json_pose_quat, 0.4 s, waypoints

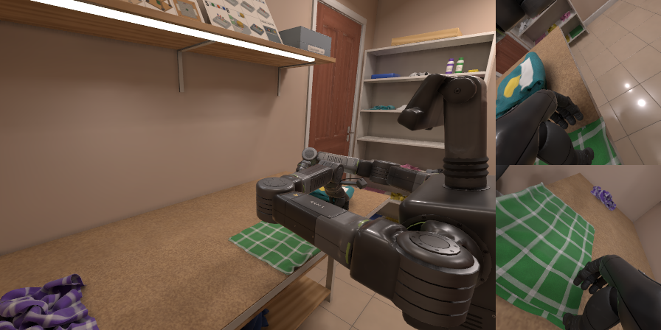R 599 -225 49, 1 7 -100, 4 100 7, 45, tips 15 17 125, 21 76 126, 4 77 125, -12 77 122, -27 79 109. L 393 -223 48, -1 8 -100, -9 99 8, 44, tips 15 -17 125, 21 -76 125, 4 -77 125, -12 -77 122, -27 -79 109. Base. Camera 19 611 468, 70 -67 -24, -69 -72 0
{"right": {"position": [0.599, -0.225, 0.049], "rotation": [0.003, 0.020, 0.999, 0.037], "gripper": 0.045, "thumb": [0.015, 0.017, 0.125], "index": [0.021, 0.076, 0.126], "middle": [0.004, 0.077, 0.125], "ring": [-0.012, 0.077, 0.122], "little": [-0.027, 0.079, 0.109]}, "left": {"position": [0.393, -0.223, 0.048], "rotation": [0.002, 0.044, -0.998, -0.042], "gripper": 0.044, "thumb": [0.015, -0.017, 0.125], "index": [0.021, -0.076, 0.125], "middle": [0.004, -0.077, 0.125], "ring": [-0.012, -0.077, 0.122], "little": [-0.027, -0.079, 0.109]}, "base": [0.000, 0.000, 0.000]}

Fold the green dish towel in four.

{"right": {"position": [0.599, -0.226, 0.041], "gripper": 0.044, "thumb": [0.015, 0.018, 0.125], "middle": [0.004, 0.076, 0.125], "ring": [-0.012, 0.076, 0.122], "little": [-0.027, 0.078, 0.109]}, "left": {"position": [0.392, -0.223, 0.041], "rotation": [0.004, 0.044, -0.998, -0.041], "index": [0.021, -0.077, 0.125], "ring": [-0.012, -0.076, 0.122], "little": [-0.027, -0.078, 0.109]}}
